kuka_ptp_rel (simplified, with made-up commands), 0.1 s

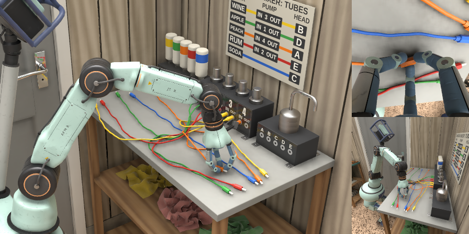R joints 31 14 83 3 61 83, 499 -279 19, 13 -16 -98, -41 -91 9, 14, tips 0 -15 146, 13 7 146, -13 7 146. Torso joints 20. Base. Camera -454 -1343 975, 51 71 -48, 82 -58 1

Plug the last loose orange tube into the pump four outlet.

PTP_REL {A1 0.09, A2 0.30, A3 -0.45, A4 -0.59, A5 0.29, A6 0.92}
GRIP(0.2)
